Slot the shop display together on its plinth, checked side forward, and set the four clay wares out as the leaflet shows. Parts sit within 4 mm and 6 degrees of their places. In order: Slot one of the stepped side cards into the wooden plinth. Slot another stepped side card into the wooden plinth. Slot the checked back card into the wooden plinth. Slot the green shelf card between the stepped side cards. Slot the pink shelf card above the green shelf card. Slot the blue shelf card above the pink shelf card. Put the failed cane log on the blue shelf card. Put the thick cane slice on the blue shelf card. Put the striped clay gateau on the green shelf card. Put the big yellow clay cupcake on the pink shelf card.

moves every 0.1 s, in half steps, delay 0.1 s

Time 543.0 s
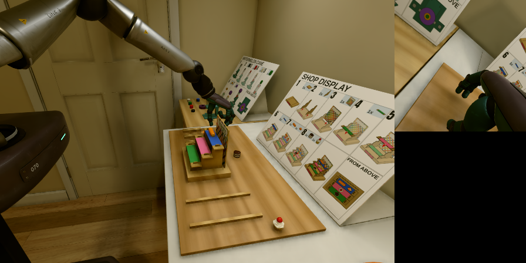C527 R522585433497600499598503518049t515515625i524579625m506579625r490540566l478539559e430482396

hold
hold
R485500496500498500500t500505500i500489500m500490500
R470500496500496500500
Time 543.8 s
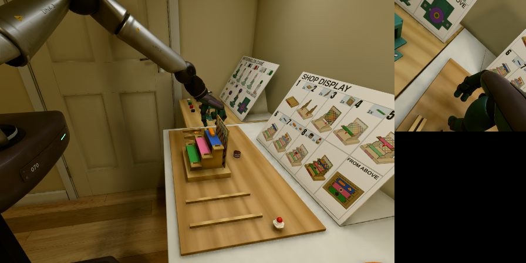C527 R513586433497600500598503522033t515522625i524570625m506570625r490540566l478539559e426479396

R418504497499490502500t500503499m500498499r500501499l501500499
R437504496t500502500i499500500m500499500r500500501l501500500
R461500497500496500500i500501500r500500501
hold
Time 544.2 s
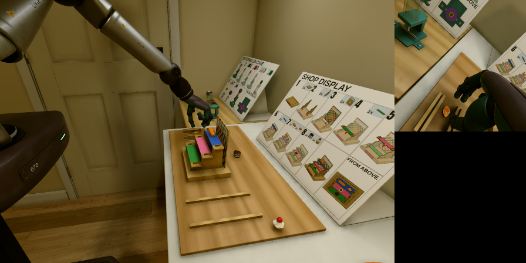C527 R500587433496600499596504527029t515524624i523568625m506568625r490540566l479539559e418474395

hold
hold
hold
R498510499
R498522499
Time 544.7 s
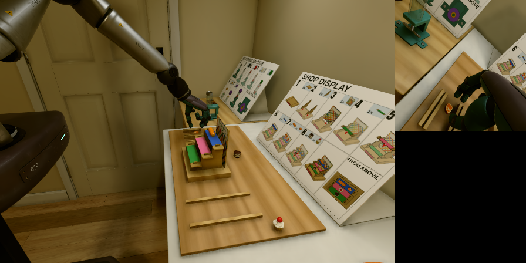C527 R498587433496600499596504527029t515525625i523569625m506569625r490540566l479539559e416473395

R498532499
R497534498
R497530498
R498524499
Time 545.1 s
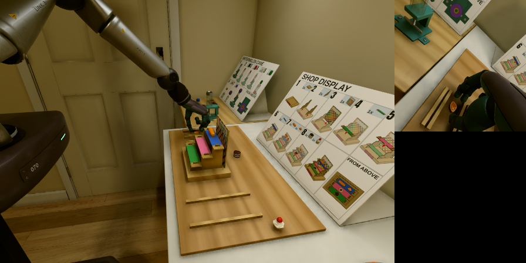C527 R498592433496600499596504527029t515525625i523569625m506569625r490540566l479539559e417476396

R500514497
R500506497
hold
hold
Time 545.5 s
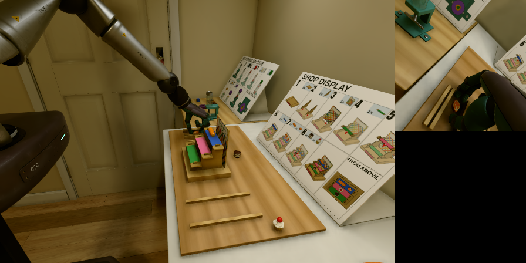C527 R498594433496600499596504527029t515525625i523569625m506569625r490540566l479539559e418478397

hold
Rt500506500i500495500m500495500
hold
Rt500506500i500494500m500495500
Rt500505500i500494500m500495500
Rt500505500i500494500m500495500
